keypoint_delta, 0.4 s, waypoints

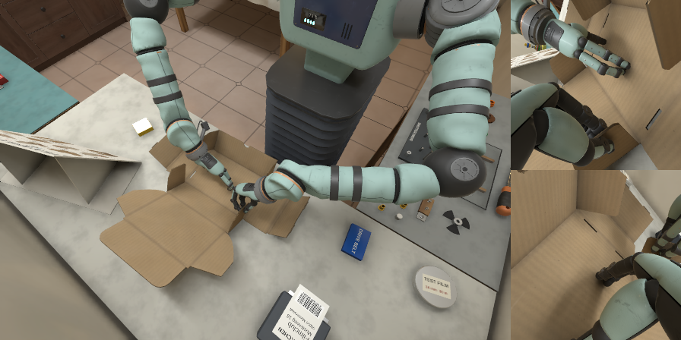R -127 673 354, 0 100 -1, 76 -1 -65, 81, tips 13 -11 103, 18 89 104, 5 88 102. L -46 619 232, -20 92 -33, 85 0 -52, 0, tips 12 -31 104, 18 -41 105, 4 -42 104. Base. Camera 684, -2 87 49, 100 2 0

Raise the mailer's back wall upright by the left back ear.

R501512498496497507496503507t499501500i500501499m499502503 L520517532488491483488491483t504480492i498513494m500504498 B500500500
